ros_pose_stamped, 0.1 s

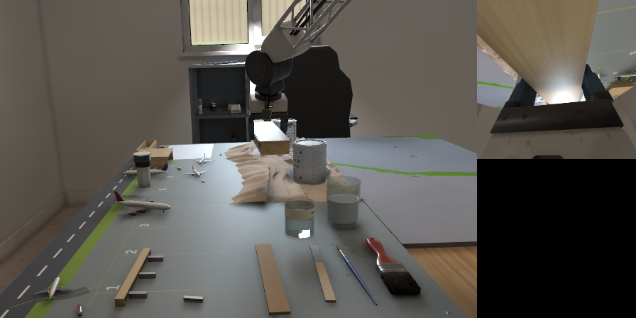R 773 569 204, 26 2 -97, -6 100 0, 76. Camera -396 661 414, 97 -1 -23, -2 -100 -3
pose: {position: {x: 0.7731, y: 0.5695, z: 0.2039}, orientation: {x: -0.027, y: 0.991, z: 0.004, w: 0.129}}
gripper: {position: 0.0758}

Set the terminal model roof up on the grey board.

pose: {position: {x: 0.8171, y: 0.5344, z: 0.2049}, orientation: {x: -0.027, y: 0.991, z: 0.004, w: 0.131}}
gripper: {position: 0.0658}
